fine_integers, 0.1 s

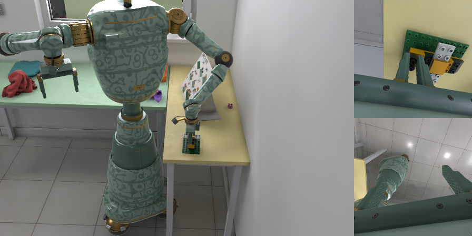R 361 -391 527, 1 0 -100, 0 -100 0, 110. L 320 210 72, 0 0 -100, -88 48 0, 14. Base. Camera 1621 -495 1233, -74 36 -57, 42 91 2
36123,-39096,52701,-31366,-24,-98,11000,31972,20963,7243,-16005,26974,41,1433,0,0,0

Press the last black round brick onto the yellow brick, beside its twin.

36120,-39078,52743,-31365,-23,-99,11000,32015,20964,7209,-16015,26966,46,0,-2,6,3
